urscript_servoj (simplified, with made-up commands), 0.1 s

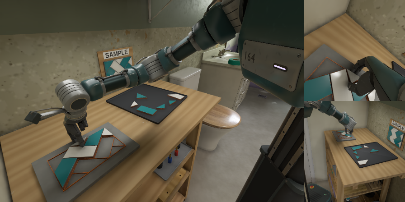R joints 48 27 -62 84 28 -91 89, 583 -116 36, -16 13 -98, 72 -66 -20, 29, tips 15 24 124, 23 68 125, 6 69 125, -10 43 56, -22 42 51. Torso joints 812. Base. Camera 294 263 424, 3 -87 -49, -100 -2 -1
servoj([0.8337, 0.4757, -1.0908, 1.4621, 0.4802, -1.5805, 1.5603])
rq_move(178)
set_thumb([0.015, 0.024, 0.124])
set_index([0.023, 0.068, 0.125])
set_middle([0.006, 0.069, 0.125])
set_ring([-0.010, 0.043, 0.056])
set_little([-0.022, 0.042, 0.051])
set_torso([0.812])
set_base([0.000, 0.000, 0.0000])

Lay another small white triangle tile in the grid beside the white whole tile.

servoj([0.8340, 0.4766, -1.0912, 1.4644, 0.4788, -1.5820, 1.5615])
rq_move(173)
set_index([0.024, 0.069, 0.125])
set_ring([-0.010, 0.042, 0.056])
